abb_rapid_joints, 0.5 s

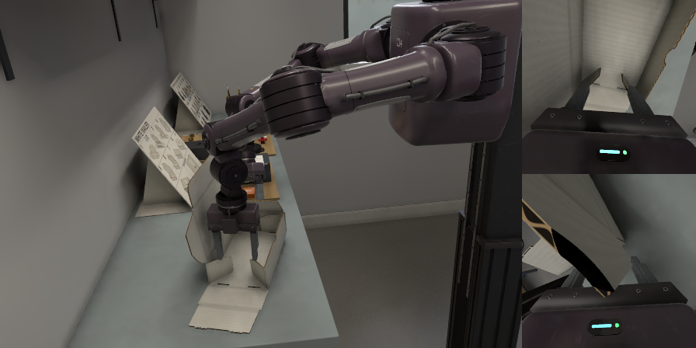R joints 76 41 -97 85 -57 12 83, 500 -114 940, -6 43 -90, 76 -56 -32, 80. L joints 87 23 -111 82 -68 -1 55, 509 108 935, 1 2 -100, -100 8 -1, 71. Torso joints 850. Base. Camera 357 945 1476, 9 -92 -38, -99 -6 -8
T_ROB_R: MoveAbsJ [76.0,40.8,-97.5,85.1,-57.3,11.7,83.2], vmax, fine, tool0;
T_ROB_R: g_MoveTo 79.6;
T_ROB_L: MoveAbsJ [86.9,22.9,-111.0,82.1,-67.8,-1.0,55.2], vmax, fine, tool0;
T_ROB_L: g_MoveTo 70.7;
Set_torso [849.9];
Set_base [0.0,0.0,0.0];

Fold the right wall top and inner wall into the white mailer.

T_ROB_R: MoveAbsJ [75.5,50.5,-98.4,93.5,-53.5,7.5,81.3], vmax, fine, tool0;
T_ROB_R: g_MoveTo 80.4;
T_ROB_L: MoveAbsJ [85.8,22.3,-111.2,81.4,-67.0,0.0,54.4], vmax, fine, tool0;
T_ROB_L: g_MoveTo 69.7;
Set_base [0.1,0.3,0.0];
